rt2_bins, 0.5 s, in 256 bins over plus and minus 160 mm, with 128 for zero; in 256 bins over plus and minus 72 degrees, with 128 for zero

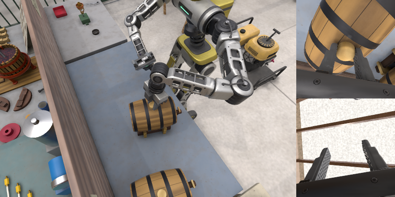R 423 141 1142, 37 45 81, -93 13 34, 60. L 451 313 1017, 14 3 -99, -13 99 1, 31. Base. Camera 625 641 1708, -21 -46 -86, -89 45 -1

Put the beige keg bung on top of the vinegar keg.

0 128 128 128 128 128 128 117 130 128 138 128 125 129 255 128 128 128
